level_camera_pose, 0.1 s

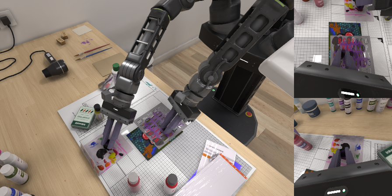R -137 577 288, -33 71 -62, -88 0 47, 17. L 71 588 355, -45 87 -21, -43 0 90, 15. Camera 613, 0 76 65, 100 0 0
R466644322467571438412500547017 L518647339455587479457500590015

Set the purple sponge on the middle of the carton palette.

R466646322467571438412500547043 L518648339455587479457500590015
